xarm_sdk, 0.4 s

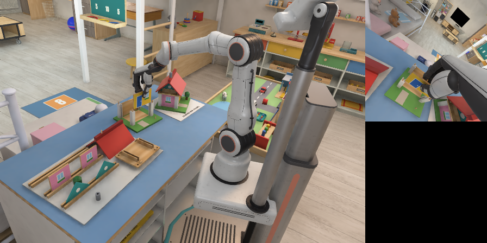R 560 -280 173, 0 3 -100, 93 -37 -1, 0, tips 23 59 176, 31 81 177, 6 80 175, -14 57 94, -31 56 84. Base. Camera 146 918 819, 13 -83 -53, -97 -21 9
arm.set_servo_cartesian([559.7, -280.1, 173.1, -179.6, -1.6, 68.2])
arm.set_gripper_position(0)
arm.move_thumb(23.5, 59.0, 175.6)
arm.move_index(31.2, 81.1, 176.7)
arm.move_middle(6.1, 79.5, 174.8)
arm.move_ring(-14.0, 57.3, 93.5)
arm.move_little(-30.6, 55.6, 84.5)
base.move(0.0, 0.0, 0.0)

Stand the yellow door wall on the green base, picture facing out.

arm.set_servo_cartesian([559.3, -279.6, 168.0, -179.6, -1.6, 68.3])
arm.move_thumb(24.6, 82.2, 165.9)
arm.move_index(30.1, 70.1, 172.5)
arm.move_middle(6.6, 69.8, 170.0)
arm.move_ring(-14.0, 57.3, 93.6)
arm.move_little(-30.3, 55.6, 84.5)
base.move(0.0, 0.3, 0.0)
